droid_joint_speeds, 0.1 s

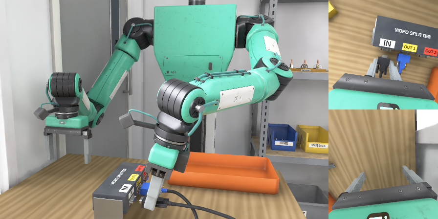R joints 26 22 -16 97 30 -115 20, 581 -289 66, 0 0 -100, 0 -100 0, 110. L joints 65 4 -62 42 67 -79 -55, 765 17 71, 2 -26 -97, -100 -6 0, 33. Torso joints 700. Camera 1280 162 343, -96 -23 -17, -24 97 1

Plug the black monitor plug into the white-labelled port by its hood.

[0.00, 0.00, 0.00, 0.00, 0.00, 0.00, 0.00, 0.00, 0.01, -0.06, 0.00, -0.06, -0.01, 0.01, 0.01, 1.00, 0.000]
